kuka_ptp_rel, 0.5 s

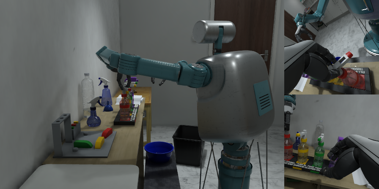R joints 68 32 -41 105 73 -55 27, 578 -28 950, -4 64 -77, 81 47 35, 32, tips 15 24 124, 21 70 125, 4 71 125. L joints 124 53 -102 73 137 -91 -79, 540 297 967, -2 -1 -100, 19 98 -2, 12, tips 16 -33 124, 24 -60 125, 6 -59 125. Torso joints 170. Base. Camera -521 1212 1225, 69 -69 -21, -71 -71 -2

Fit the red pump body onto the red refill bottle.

R: PTP_REL {A1 -0.01, A2 0.03, A3 0.01, A4 0.05, A5 0.00, A6 0.00, A7 0.02}
L: PTP_REL {A1 -1.61, A2 -3.81, A3 1.49, A4 -4.96, A5 -0.40, A6 -6.81, A7 -8.43}
L: GRIP(0.0)
